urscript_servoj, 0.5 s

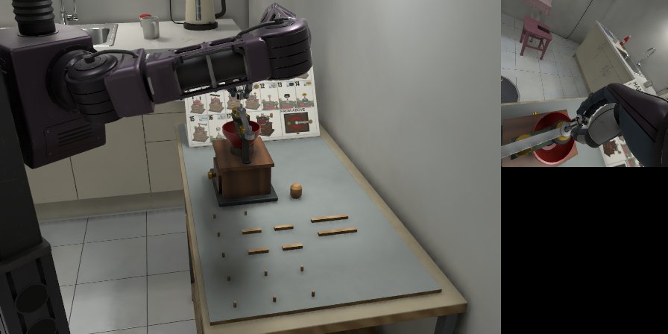R joints 105 44 -102 94 130 -65 -55, 474 -82 268, -1 0 -100, -12 99 0, 20, tips 13 22 104, 20 54 105, 5 56 105, -8 36 47, -18 35 43. Torso joints 685. Base. Camera -318 -889 656, 63 62 -46, 70 -72 0
servoj([1.8254, 0.7612, -1.7743, 1.6448, 2.2701, -1.1262, -0.9619])
rq_move(191)
set_thumb([0.013, 0.022, 0.104])
set_index([0.020, 0.054, 0.105])
set_middle([0.005, 0.056, 0.105])
set_ring([-0.008, 0.036, 0.047])
set_little([-0.018, 0.035, 0.043])
set_torso([0.685])
set_base([0.000, 0.000, 0.0000])

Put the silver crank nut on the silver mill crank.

servoj([1.8270, 0.7541, -1.7795, 1.6340, 2.2702, -1.1474, -0.9556])
rq_move(237)
set_thumb([0.014, 0.034, 0.101])
set_index([0.020, 0.049, 0.104])
set_middle([0.005, 0.049, 0.103])
set_ring([-0.008, 0.035, 0.047])
set_base([0.000, 0.000, 0.0001])
